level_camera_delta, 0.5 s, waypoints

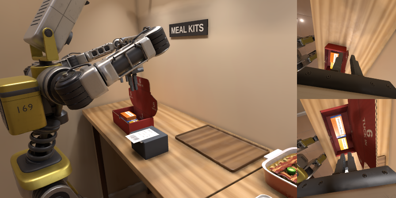R -87 233 1009, 7 100 4, 88 -8 47, 9. L -159 237 1247, 8 99 -13, 88 -1 47, 24. Base. Camera 1311, -2 28 96, 100 7 0

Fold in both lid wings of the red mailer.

R531432526506500488491 L517503483495500497500 B500500500
